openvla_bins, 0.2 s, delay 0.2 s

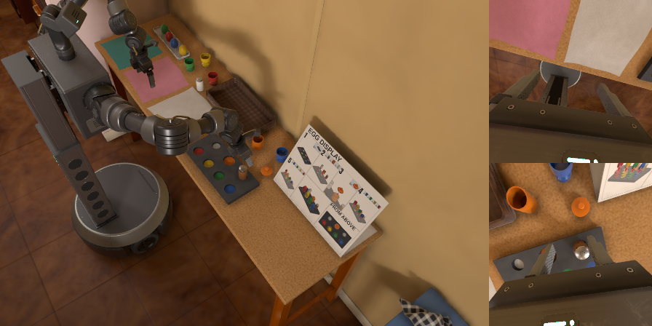R 5 -22 1699, 26 46 85, 51 68 -52, 62. L -433 -375 1834, -1 58 82, 60 65 -46, 110. Camera 1486, 1 -58 -82

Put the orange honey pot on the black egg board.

132 119 135 123 112 111 152 128 128 128 128 128 128 255
